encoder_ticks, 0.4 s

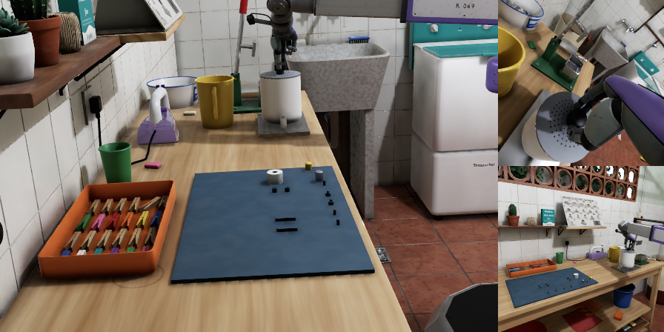R joints 45 94 207 -36 -88 81, 484 -581 191, 0 1 -100, -59 -81 0, 29, tips 16 23 122, 24 67 123, 6 67 123, -8 30 73, -17 31 63. Torso joints 687. Base. Camera 1528 1010 513, -47 -82 -32, -86 51 -6
2558,3116,207,1635,1046,2966,29,16,23,122,24,67,123,6,67,123,-8,30,73,-17,31,63,687,0,0,2048

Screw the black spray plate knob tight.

2637,3121,137,1917,1371,2268,31,16,24,122,24,69,123,6,71,123,-8,31,75,-17,31,66,687,0,0,2048
